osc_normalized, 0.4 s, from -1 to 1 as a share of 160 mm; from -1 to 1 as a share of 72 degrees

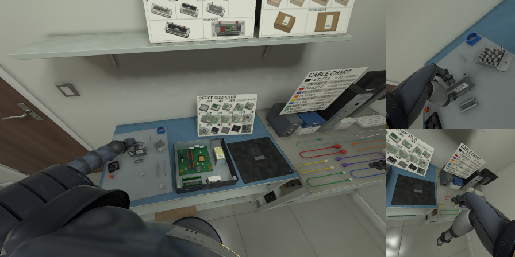R 410 -410 434, 0 0 -100, 100 0 0, 96, tips 15 -12 123, 21 106 124, 4 106 125, -13 107 122, -28 104 102. L 384 526 77, 0 0 -100, -83 -56 0, 21, tips 15 -29 124, 24 -65 125, 7 -65 125, -10 -40 66, -21 -39 59. Base. Camera 122 28 789, 60 24 -76, 37 -93 0

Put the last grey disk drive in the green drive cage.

[0.000, 0.000, 0.000, 0.000, 0.000, 0.000, -1.00, 0.000, 0.000, 0.000, 0.000, 0.000, 0.000, 0.000, 0.000, 0.000, 0.000, 0.000, 0.000, 0.000, 0.000, 0.000, 0.000, 0.000, 0.000, 0.000, 0.000, 0.000, 0.85, 0.000, -0.040, -0.005, 0.001, 0.053, 0.001, 0.000, 0.054, 0.001, 0.000, 0.000, 0.000, 0.000, 0.000, 0.000, 0.000, 0.000, 0.000]
